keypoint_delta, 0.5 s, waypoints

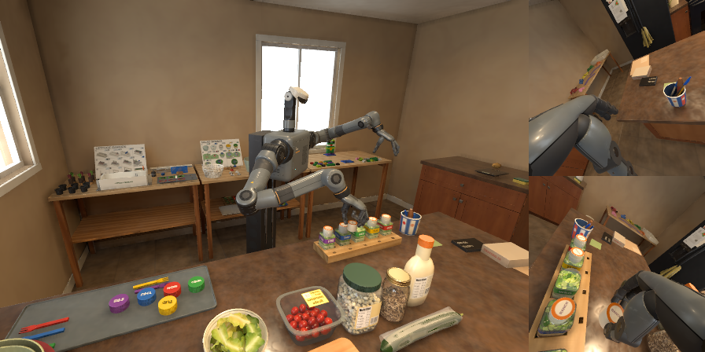R 377 518 952, -1 100 0, 99 1 -17, 32, tips 17 21 124, 26 70 125, 6 70 124, -13 42 57. L 727 343 1491, 0 100 -1, -87 1 50, 96, tips 17 13 122, 29 -106 123, 6 -107 125, -18 -107 121. Base. Camera 701, 0 32 95, 100 -1 0

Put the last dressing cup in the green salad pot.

R567513604516501487488500512t501511498i500494499m500495498r500500500 L500500500500500500500500500 B500500500
